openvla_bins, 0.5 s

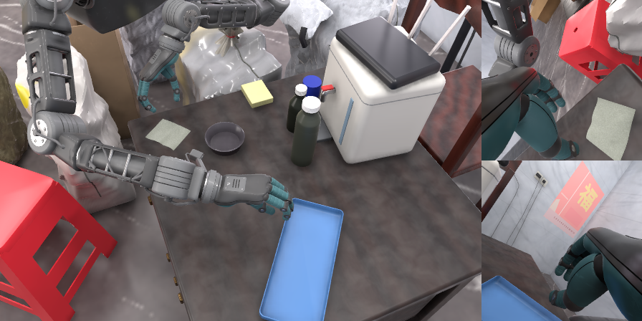R 76 96 850, 62 55 56, 77 -31 -55, 24, tips 15 28 124, 21 66 125, 4 67 125, -12 67 122. L -203 -156 1088, 20 84 50, 88 -38 29, 56, tips 15 -11 125, 21 -83 125, 4 -83 125, -12 -84 122. Base. Camera 879, 0 -62 -79

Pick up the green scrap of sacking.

128 128 128 128 128 128 63 128 128 128 128 128 128 128 128 128 128 128 128 130 152 156 179 106 144 150 128 128 128 128 128 128 128 128 128 128 128 128 128 128 128
